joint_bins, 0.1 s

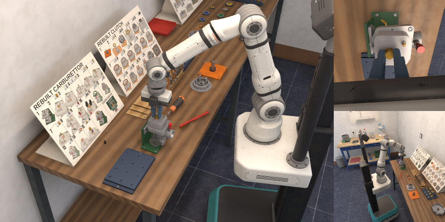R joints -15 13 110 0 56 117, 502 119 1020, 1 -1 -100, -98 19 -1, 13. Torso joints 464. Base. Camera 287 1340 2119, 11 -75 -66, -99 -14 0

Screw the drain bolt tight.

129 128 128 129 128 126 53 128 128 128 128
